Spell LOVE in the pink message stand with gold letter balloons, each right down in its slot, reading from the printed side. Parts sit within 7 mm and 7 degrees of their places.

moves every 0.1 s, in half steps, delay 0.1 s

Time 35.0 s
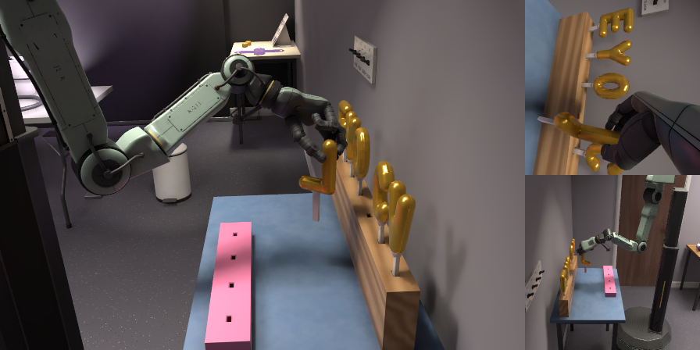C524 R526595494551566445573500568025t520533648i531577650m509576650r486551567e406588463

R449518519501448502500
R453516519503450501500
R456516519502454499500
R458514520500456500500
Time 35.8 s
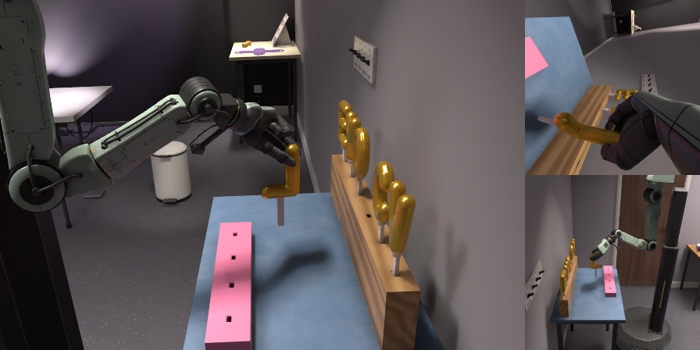C524 R506600505575565494509500600025t520533648i531577650m509576650r486551567e386588455

R454516525503448501500
R453514526503444501500
R452514524500442500500
R453514523500442500500
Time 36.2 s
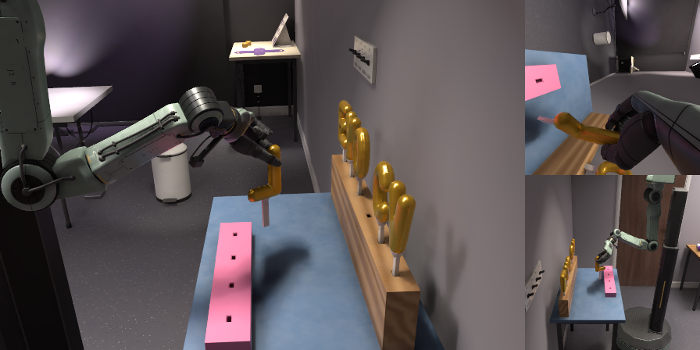C524 R495602512573564524469499595025t520533648i531577650m509576650r486551567e386588456

R456514524501442502500
R458514523501442502500
R459514522498442501500
R461514524498442501500
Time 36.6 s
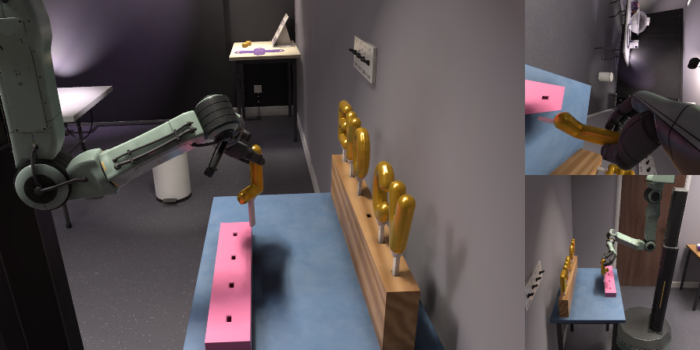C524 R484605518557563553432500573025t520533648i531577650m509576650r486551567e394589457

R461514524498442501500
R464514522499448503500
R471514517499460503500
R479518512498474501500
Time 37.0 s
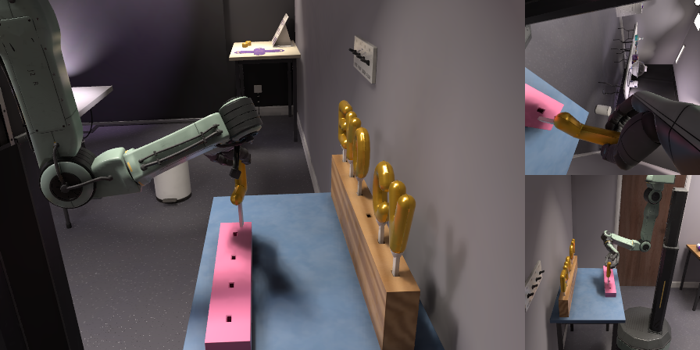C524 R475607524533563571409501541025t520533648i531577650m509576650r486551567e404588459

R485526509498486501500
R491522505
R497510502
hold
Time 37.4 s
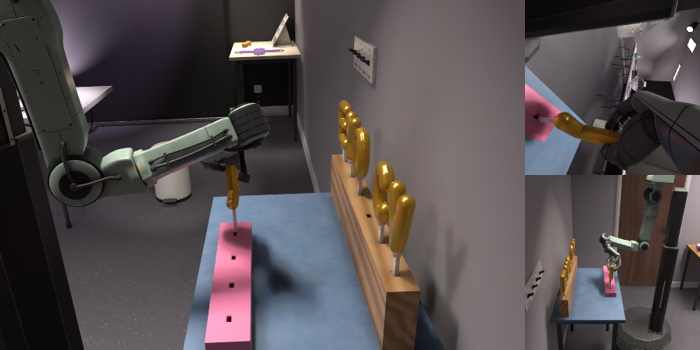C524 R471612526526563573406501533025t520533648i531577650m509576650r486551567e404588459

R500500500
hold
R500502500
R501506502498498501500
R502510503
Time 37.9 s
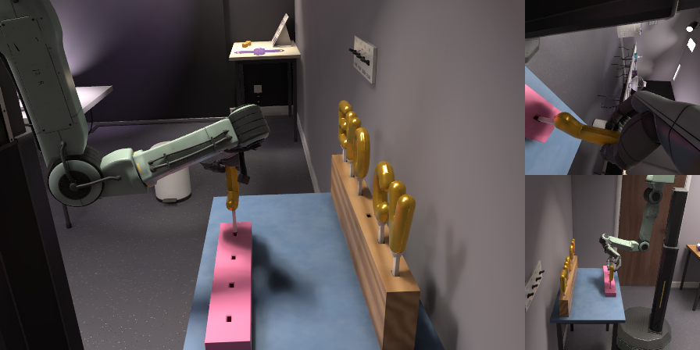C524 R471613526525564573405501532025t520533648i531577650m509576650r486551567e405588460

R502510503499500503500
R499510503
R498510501
R499510498
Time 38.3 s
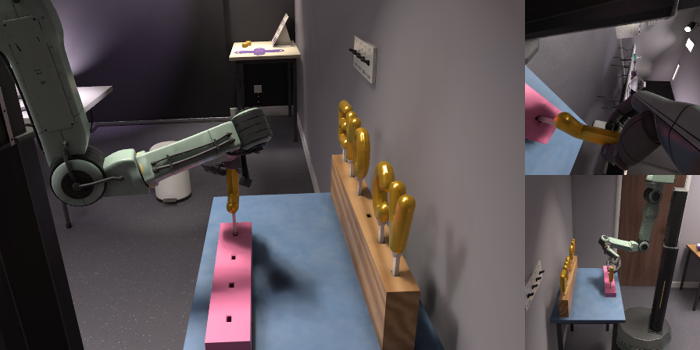C524 R471615527524564573405499532025t520533648i531577650m509576650r486551567e405588460

R499510498
R500510500
R500510500
R500510500
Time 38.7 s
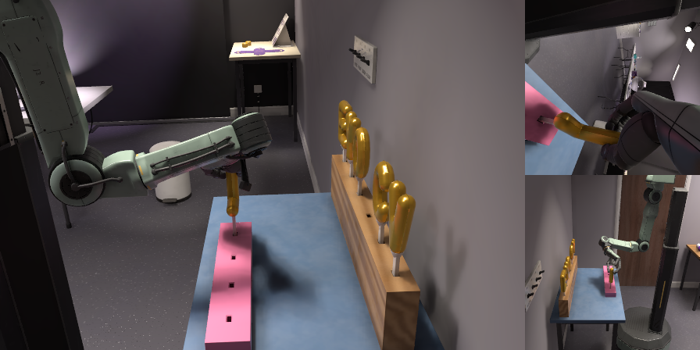C524 R471617526524564573405499532025t520533648i531577650m509576650r486551567e405588460

R500510500
R500510500
R500510500
R500510500
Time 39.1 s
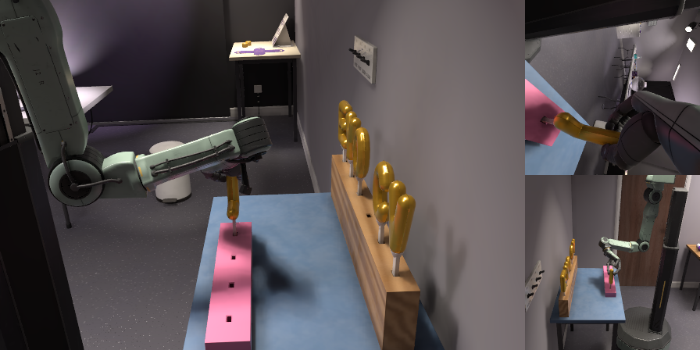C524 R471620526524564573405500532025t520533648i531577650m509576650r486551567e404588460

R500510500
R500508500
R500508500
R500510500
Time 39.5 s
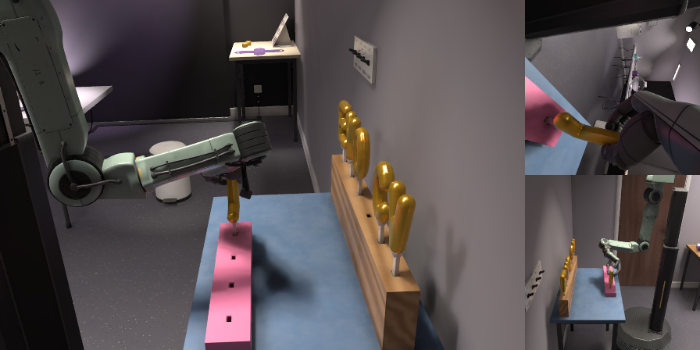C524 R471622526524564573405500532025t520533648i531577650m509576650r486551567e404588459

hold
R500502500
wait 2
Rt502516496i499492498m499492498
R500500500t500504499i500498499m500498499
R500498500t500499500i500501500m500501500
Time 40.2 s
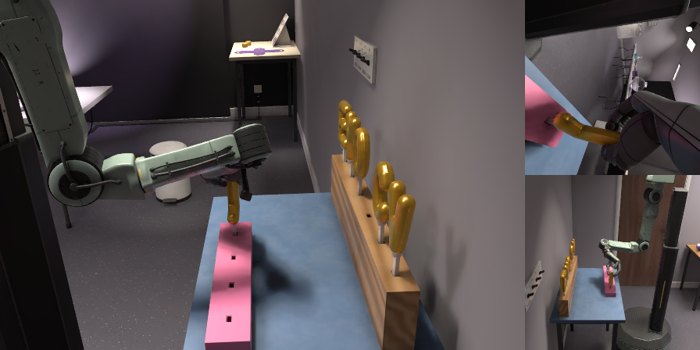C524 R471622526524564573405500532026t519532648i531577650m508577650r486551567e404588459

hold
R500498500i500501500m500501500
Rt500499500i500501500m500501500
Rt500497500i500504500m500504500
Rt500493500i500508500m500510499r500498505
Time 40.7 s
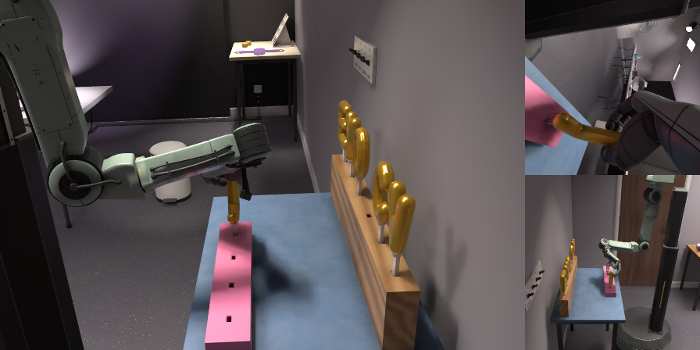C524 R471622526524564573405500532031t519530648i531580650m508579650r486551567e404588459

Rt500491500i500510500m500511500r500497507
Rt500494500r500498509
R499494494t500498500m500503500r500499507
R495486484r500500505
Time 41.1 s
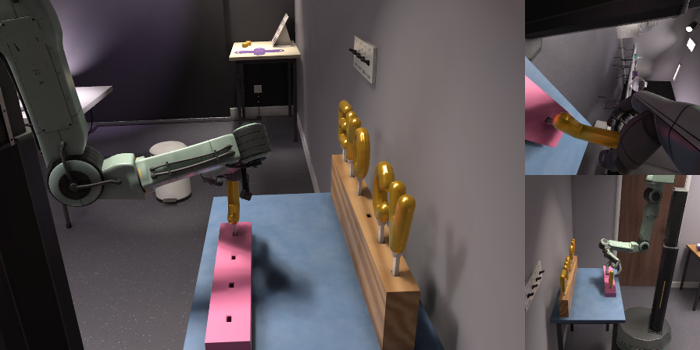C524 R471621526525564573405500532049t519522648i531589650m509590650r487548576e404588459

R493480476r500500503
R492474472
R505470465500508500500
R524470462497524499500
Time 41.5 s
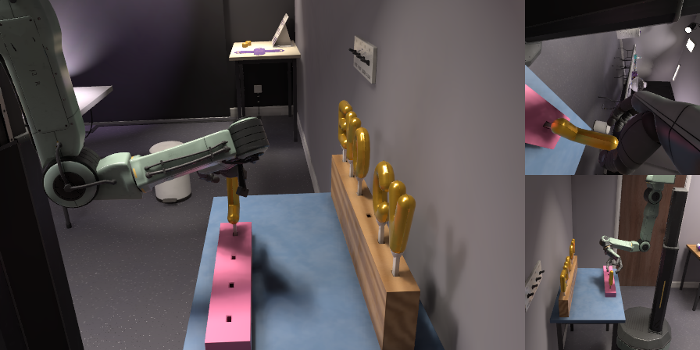C524 R471616520527564572406500535048t519523648i531590650m509590650r486548579e402588459

R537470464497538499500
R541472466500550500500
R543474467500558500500
R543474467499560498500
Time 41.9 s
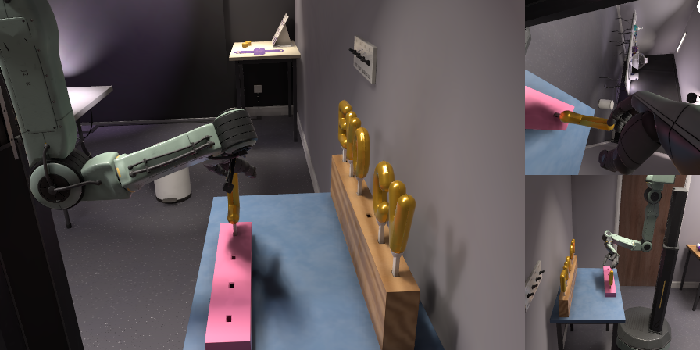C524 R481610511549565557424500565048t519523648i531590650m509590650r486548579e395589458

R546472463499558498500
R549472461499558498500
R555472455499560498500
R557470452499560498500
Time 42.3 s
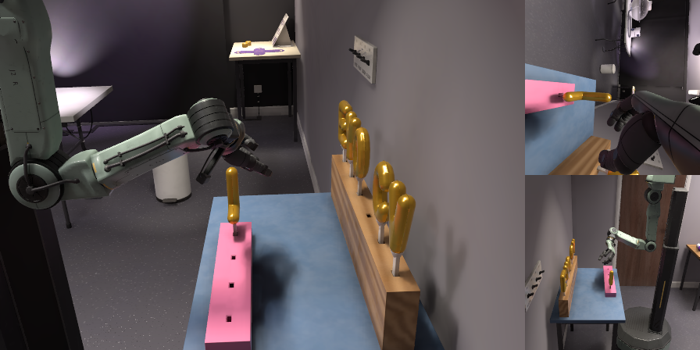C524 R493604501569566530460501591048t519523648i531590650m509590650r486548579e387588458

R561466447498560497500
R566466442498560497500
R571466439499560498500
R573466435497558499500
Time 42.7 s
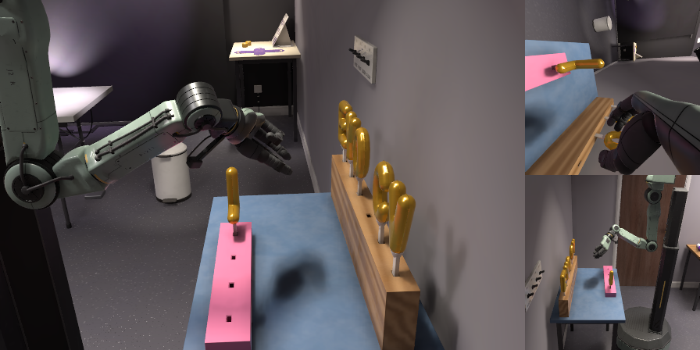C524 R507596487575566496503502600048t519523648i531590650m509590650r486548579e388588458

R573466435496558498500
R574466437498560497500
R572468438498558497500
R572470441497556499500
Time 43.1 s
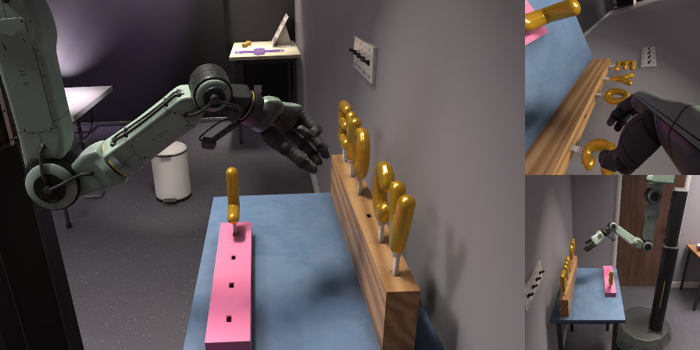C524 R523589471567565464546503589048t519523648i531590650m509590650r486548579e399589458

R569472445497558499500
R566474451497558499500
R564478455497558499500
R560480457496558498500
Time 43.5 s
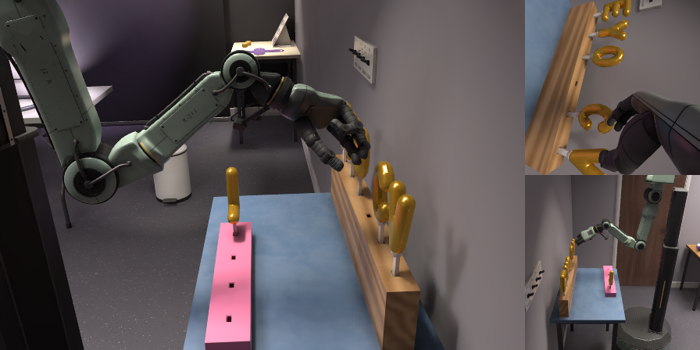C524 R536584458544565438579504561048t519523648i531590650m509590650r486548579e417586461

R556482462496558498500
R554486465497558499500
R551490465497560499500
R550496463497558499500
